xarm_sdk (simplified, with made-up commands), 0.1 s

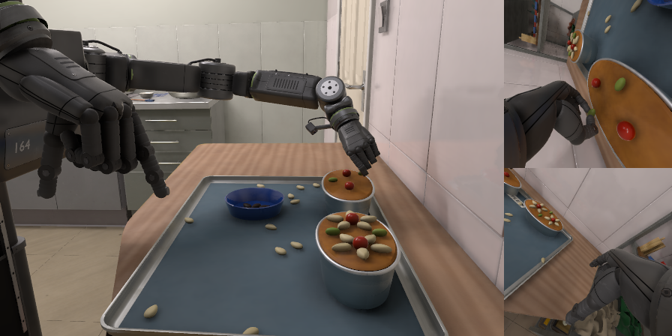R 419 -309 1166, 0 0 -100, 99 13 0, 61, tips 12 -11 103, 13 89 104, 5 36 62, -8 33 55, -18 33 50. L 684 266 1010, 47 4 -88, -9 100 0, 1, tips 15 -28 90, 15 -47 92, 5 -36 56, -8 -35 50, -18 -34 46. Base. Camera 607 -600 1273, -19 94 -28, 98 19 -2
right.set_servo_cartesian([418.5, -308.9, 1165.6, 179.9, -0.1, 97.3])
right.set_gripper_position(641)
right.move_thumb(12.5, -10.6, 103.1)
right.move_index(13.1, 89.1, 103.8)
right.move_middle(5.2, 36.3, 62.0)
right.move_ring(-8.2, 33.2, 55.1)
right.move_little(-18.1, 33.1, 49.6)
left.set_servo_cartesian([683.9, 265.6, 1010.0, 179.9, 28.0, -175.0])
left.set_gripper_position(11)
left.move_thumb(14.6, -28.1, 90.4)
left.move_index(15.4, -47.1, 92.1)
left.move_middle(5.2, -36.4, 56.4)
left.move_ring(-8.1, -35.3, 50.0)
left.move_little(-18.4, -33.9, 45.7)
base.move(0.0, 0.0, 0.0)

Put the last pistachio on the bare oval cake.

right.set_servo_cartesian([418.5, -309.0, 1165.6, 179.9, -0.1, 97.3])
right.set_gripper_position(640)
right.move_thumb(12.5, -10.1, 103.5)
right.move_index(13.3, 88.5, 103.9)
right.move_middle(5.2, 36.3, 62.2)
right.move_little(-18.3, 33.1, 49.2)
left.set_servo_cartesian([686.8, 265.9, 1002.7, 179.9, 27.9, -171.0])
left.set_gripper_position(0)
left.move_thumb(14.8, -30.7, 89.3)
left.move_index(16.3, -44.1, 90.0)
left.move_middle(5.2, -36.4, 56.6)
left.move_little(-17.8, -33.8, 45.3)
base.move(-0.2, -0.1, 0.0)
